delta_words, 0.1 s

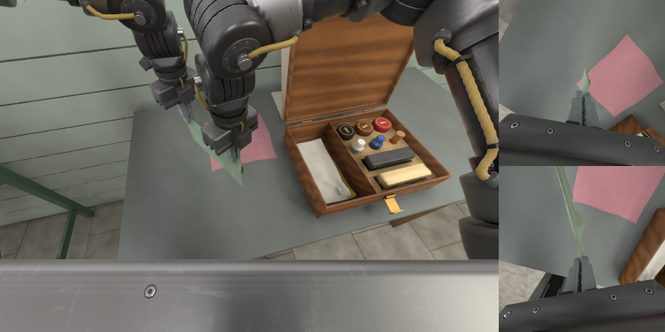R -37 373 269, 0 100 -1, 72 1 70, 2. L -172 374 403, 1 100 -1, 71 0 70, 2. Base. Head 0 57. Camera 584, 0 84 54, 100 0 0

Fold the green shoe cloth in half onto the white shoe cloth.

R right 0 tipaway 0 close 2 L right 0 tipaway 0 close 2 B500500431
